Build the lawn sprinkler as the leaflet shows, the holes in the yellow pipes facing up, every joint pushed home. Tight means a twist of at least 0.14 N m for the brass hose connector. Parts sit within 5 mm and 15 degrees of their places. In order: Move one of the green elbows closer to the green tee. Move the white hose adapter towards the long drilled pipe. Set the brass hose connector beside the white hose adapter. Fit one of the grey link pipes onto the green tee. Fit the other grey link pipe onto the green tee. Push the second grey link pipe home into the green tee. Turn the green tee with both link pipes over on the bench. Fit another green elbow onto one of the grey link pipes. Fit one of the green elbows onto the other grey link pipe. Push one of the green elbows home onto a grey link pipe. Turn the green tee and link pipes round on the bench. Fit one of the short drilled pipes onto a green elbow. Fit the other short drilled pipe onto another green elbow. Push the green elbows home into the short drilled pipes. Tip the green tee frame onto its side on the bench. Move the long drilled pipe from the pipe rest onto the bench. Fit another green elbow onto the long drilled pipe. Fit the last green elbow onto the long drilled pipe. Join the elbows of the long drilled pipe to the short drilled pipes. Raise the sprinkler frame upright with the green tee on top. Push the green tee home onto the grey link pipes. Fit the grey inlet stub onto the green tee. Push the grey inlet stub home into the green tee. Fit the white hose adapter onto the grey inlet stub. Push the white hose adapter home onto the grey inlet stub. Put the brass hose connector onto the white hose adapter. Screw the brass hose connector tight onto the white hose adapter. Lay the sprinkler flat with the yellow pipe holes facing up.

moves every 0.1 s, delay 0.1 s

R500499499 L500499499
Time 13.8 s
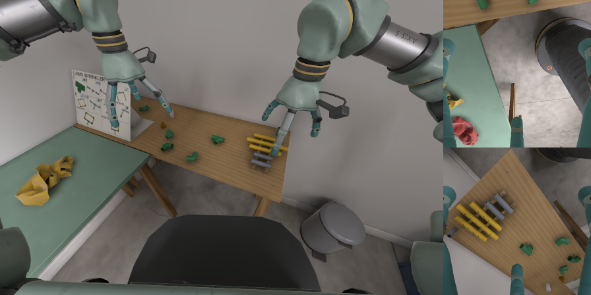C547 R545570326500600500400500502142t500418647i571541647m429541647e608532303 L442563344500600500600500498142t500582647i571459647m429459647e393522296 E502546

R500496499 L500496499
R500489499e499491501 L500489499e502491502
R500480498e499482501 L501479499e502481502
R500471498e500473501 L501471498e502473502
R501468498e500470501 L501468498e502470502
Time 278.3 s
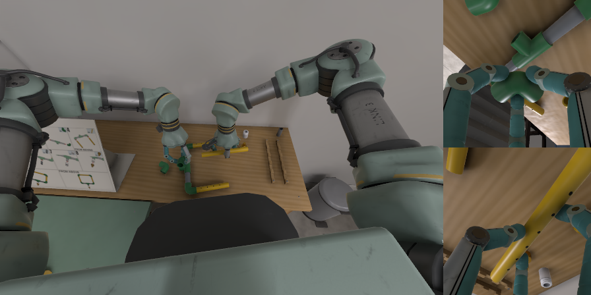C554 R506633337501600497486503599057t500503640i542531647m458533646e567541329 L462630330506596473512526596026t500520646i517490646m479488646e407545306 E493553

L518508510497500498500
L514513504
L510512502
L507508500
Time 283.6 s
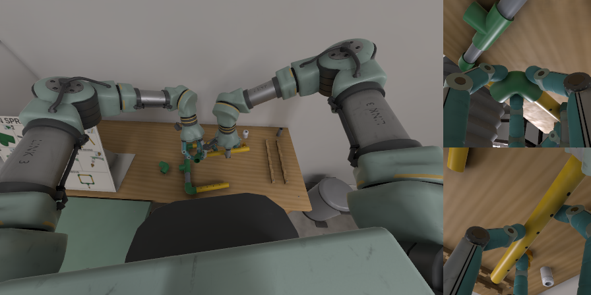C554 R507633337501600497486503599057t500503640i541531647m457533646e568541329 L476634336511593466511533594027t500520646i518489646m480488646e421552312 E493553

L498498498
hold
hold
hold
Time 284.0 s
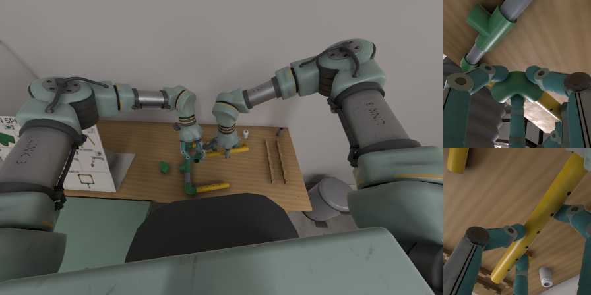C554 R506633337501600497486503599057t500503640i541531647m458533646e568541329 L475634336512593466512533594027t500520646i517490646m479488646e420552312 E493553

Lt499491496i485505493m516510492
Lt500497499i495501498m506503498
Lt500501500i501500500m499500500
Lt500502500i502499500m498499500
Lt500503500i502498500m498499500
Lt500504500i503498500m497498500
Lt500509500i508495500m493496500
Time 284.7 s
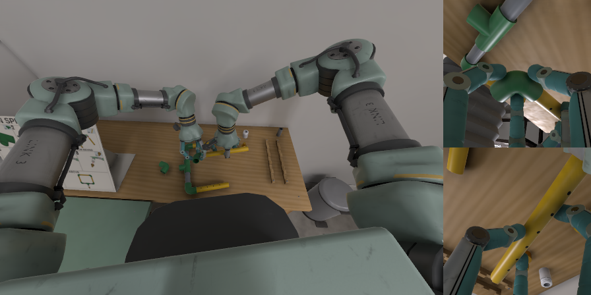C554 R506633337501600497486503599057t500503640i542531647m458533646e568541329 L475634336512593466512533594034t500524646i521488646m477486646e420552312 E493553

Lm495497500
L500499499i505497500m498499500
hold
hold
hold
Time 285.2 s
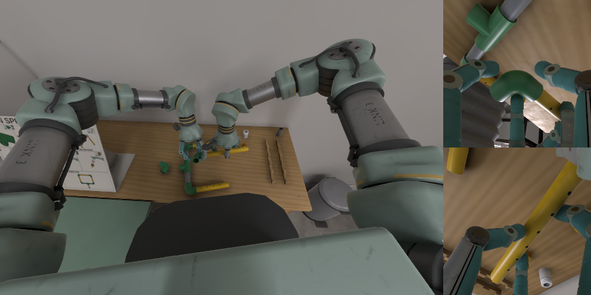C554 R506633337501600497486503599057t500503640i542531647m458533646e568541329 L475634336512593466512533594048t500532646i528484646m473484646e420552312 E493553

L499497499
L495486503
L491474507501501499500
L486469509502506498500
L483473507504513496500
L482482503505519495500
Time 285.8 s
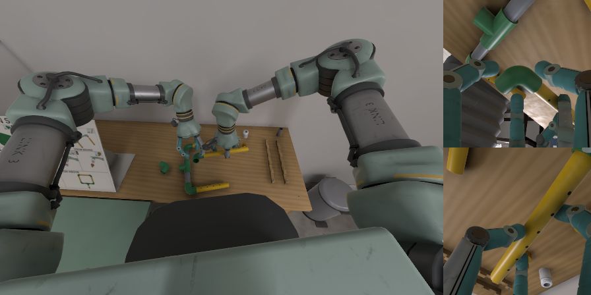C554 R506633337501600497486503599057t500503640i542531647m458533646e567541329 L473629338512593466513532594048t500532646i528484646m473484646e418548311 E493553

R500498499 L483490499506522494500
R500497499500505500500 L484495497507523494500
R500495500499510500500 L486499496507524494500
R500493501499517499500 L486501495507524494500
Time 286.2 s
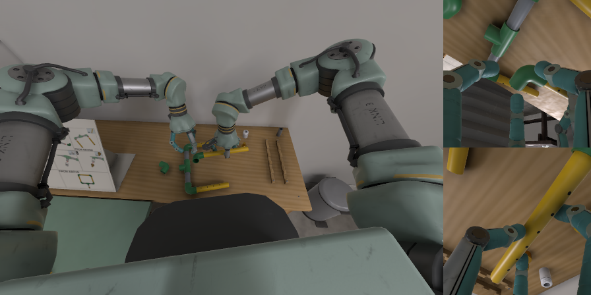C554 R506633337501600497486503599057t500503640i542531647m458533646e568541330 L468624339511595470535525590048t500532646i528484646m473484646e414545309 E493553

R500492501498522499500 L487502495506525495500
R500492502498525498500 L487502495506524495500
R500491501497526498500 L487502495506524495500
R500491502498526498500 L487503495506524495500
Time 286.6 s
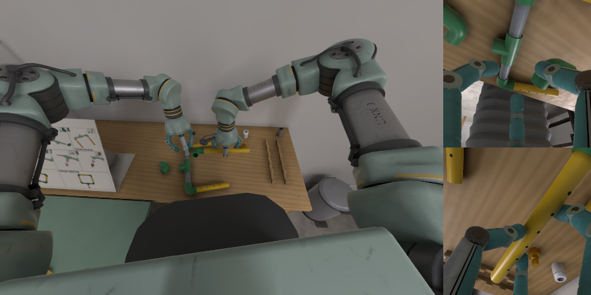C554 R506631338501600495507505600057t500503640i542531647m458533646e568541329 L463625338509596474559516579048t500532646i528484646m473484646e410544307 E493553

R499491502498526498500 L487503495507524495500
R500491502498526498500 L487503495506525496500
R500491502498526497500 L487502494506525496500
R500491501498526497500 L487502495506525497500
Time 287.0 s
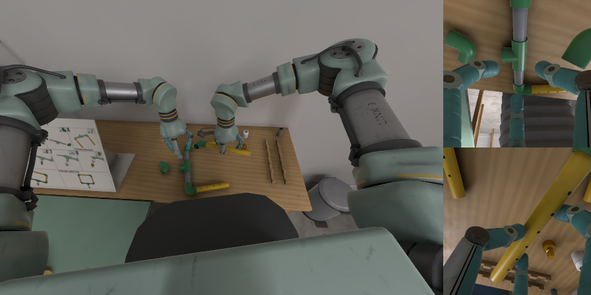C554 R506629339501600492535507593057t500503640i542531647m458533646e568541329 L459627336508597478578507562048t500532646i528484646m473484646e406543305 E493553

R500491501498527497500 L487503494506525497500
R500492501498526497500 L487503495506524497500
R500492502498526497500 L488503495506525497500
R500493502498526496500 L487502495505525498500e493495495
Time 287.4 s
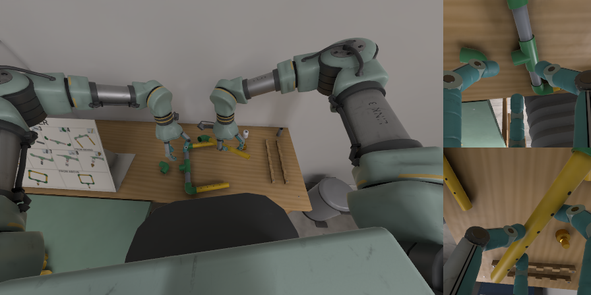C554 R506626339502599489560508579057t500503640i542531647m458533646e568540329 L455628335506598483592501539048t500532646i528484646m473484646e402543303 E493553

R500494502498526496500 L487502495505525498500
R500495501498527496500 L487502495505525498500
R500496502499526496500 L487503495505525498500
R500496501499526495500 L487503494505525499500
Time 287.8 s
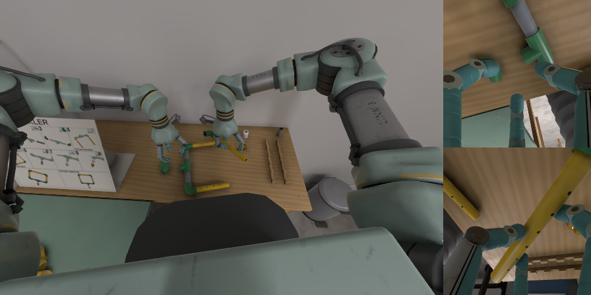C554 R506625340503599486583506556057t500503640i542531647m458533646e567541330 L450629334504599488599497510048t500532646i528484646m473484646e398541300 E493553

R500496502499526495500 L488503495505525499500
R500497502499526495500 L488502495505525499500
R500498502499526495500 L487502495505525499500
R500499501498526495500 L487502495505525500500
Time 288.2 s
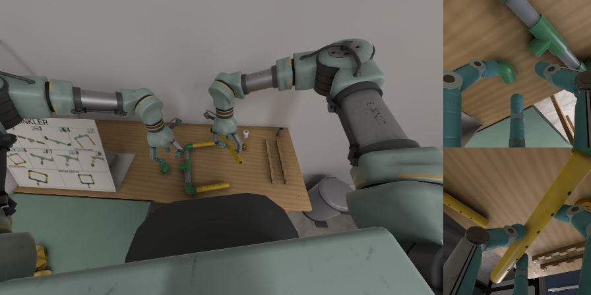C554 R506624341504599483595502531057t500503640i542531647m458533646e566541330 L446630333503600492598496482048t500532646i528484646m473484646e395540298 E493553

R500499501499526495500 L487503495505525500500
R500500501499526495500 L488503495505524501500
R500501502499526494500 L489504495504523501500
R500502502499526494500 L491509495503520501500
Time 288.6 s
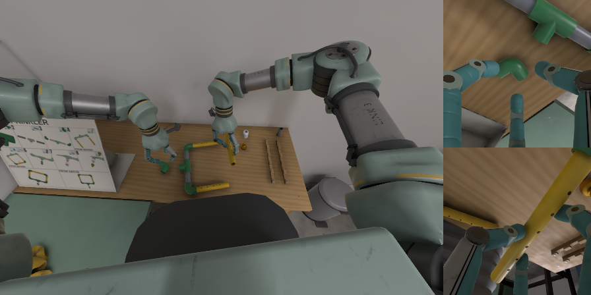C554 R506624342504598481600496503057t500503640i542531647m458533646e565542330 L442632332501600497590498457048t500532646i528484646m473484646e392539295 E493553

R500502501499526494500 L493513496502515501500
R501503502499526494500 L496512497
R501503501499526494500 L498507498501504500500
R501504502499525494500
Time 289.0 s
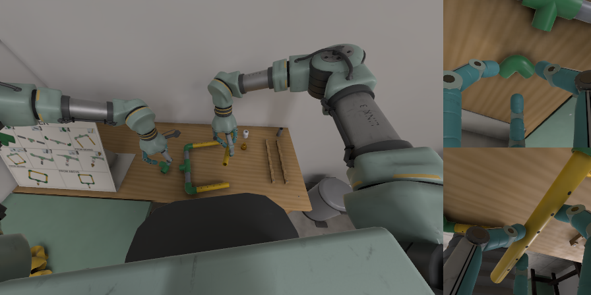C554 R505625343505598478597491478057t500503640i542531647m458533646e564543330 L440635331500600499582499443048t500532646i528484646m473484646e391541295 E493553

R500504501499525493500
R500505501499525493500
R500506501499526493500
R500506501499526493500
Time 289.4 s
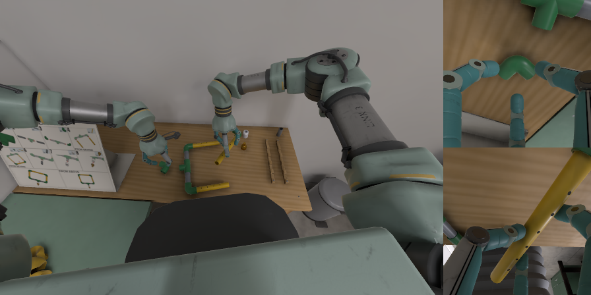C554 R505627343505597476587483453057t500503640i542531647m458533646e563545331 L440636331500600499582499442048t500532646i528484646m473484646e391541295 E493553

R500506502499526492500
R500506502499525492500
R501507501500525492500
R501507501500525492500
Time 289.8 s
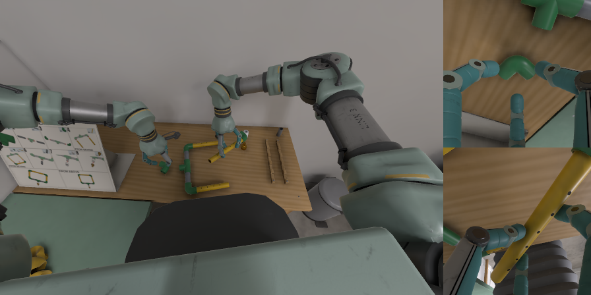C554 R505629344506596473566475429057t500503640i542531647m458533646e561548331 L440636331500600499582499443048t500532646i528484646m473484646e391541294 E493553

R501507501500525492500
R500506502500525492500
R500506501499525491500
R500506501499524491500
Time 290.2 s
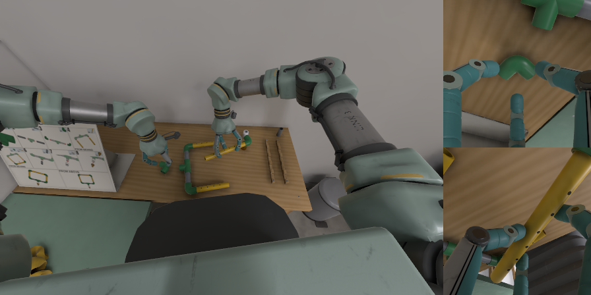C554 R505632345507595471545471416057t500503640i542531647m458533646e560550331 L440636331500600499582499443048t500532646i528484646m473484646e391541294 E493553

R500506501499523492500
R500505501500519493500
R501503500500515495500
hold
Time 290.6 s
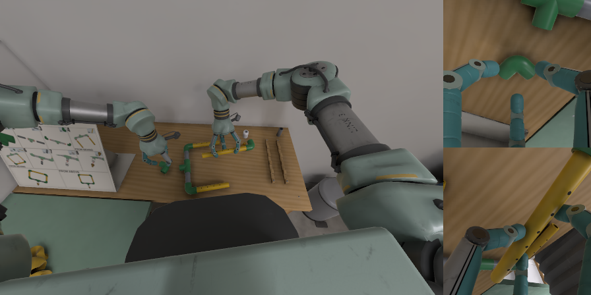C554 R505634345508594468518467407056t500503640i542531647m458533646e557552331 L440636331500600499582499443048t500532646i528484646m473484646e391541294 E493553

R501500499500505498500
hold
hold
hold
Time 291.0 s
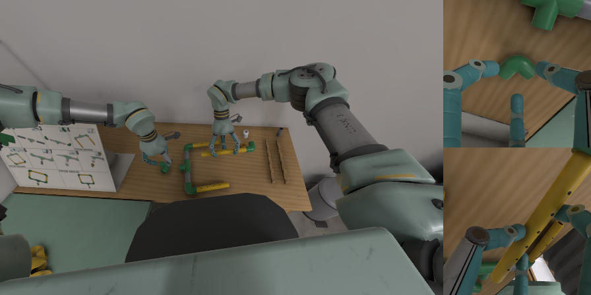C554 R505635346508594467511467406056t500503640i542531647m458533646e557553331 L440636331500600499582499443048t500532646i528484646m473484646e391541294 E493553

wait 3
L502498499
hold
hold
L501509499
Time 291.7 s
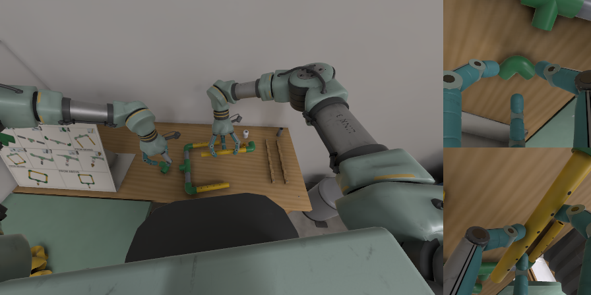C554 R505635346508594467511467406056t500503640i542531647m458533646e557553331 L440636331500600499582499443048t500532646i528484646m473484646e391541295 E493553

L500520498501499500500
L500526498
L500526498
L500523499
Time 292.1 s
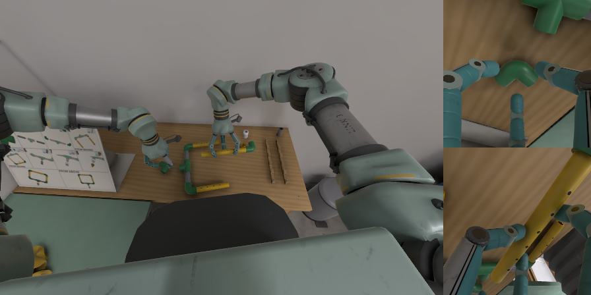C554 R505635346508594467511467406056t500503640i542531647m458533646e557553331 L440642331500600500582500443048t500532646i528484646m473484646e391544295 E493553

L500521499
L501514499
hold
hold
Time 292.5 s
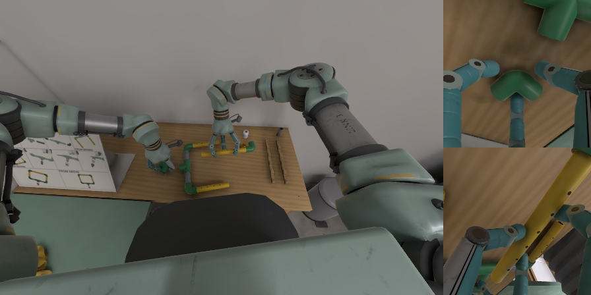C554 R505635346508594467511467406056t500503640i542531647m458533646e557553331 L440648331500600500582500443048t500532646i528484646m473484646e392550296 E493553

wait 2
Lt500497500i497502500m503502500
Lt500496500i496502500m504502500
L500499499i496502500m504502500
Lt500496500i496502500m504502500
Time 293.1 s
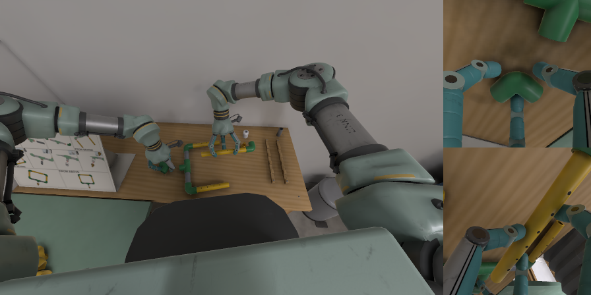C554 R505635346508594467511467406056t500503640i542531647m458533646e557553331 L440648331500600500582500443041t500528646i525486646m476486646e392550296 E493553

Li496502500m504502500
Lt500496500i496502500m504502500
Lt500496500i496502500m504502500
Li499501500m500501500
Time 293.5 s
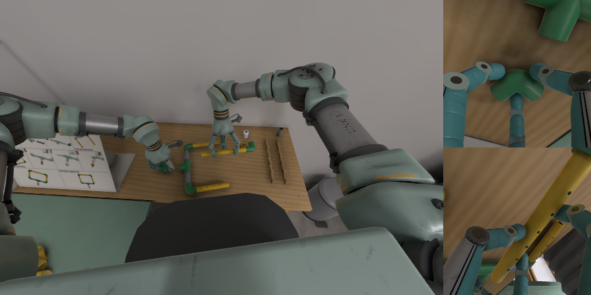C554 R505635346508594467511467406056t500503640i542531647m458533646e557553331 L439648331500600500582500443033t500525646i521487647m479488647e392550296 E493553

Lt500499500i497502499m503502499
Lt500493497i489506495m511507495
Lt500487494i482510491m519511490
Lt500485493i481510489m521512488
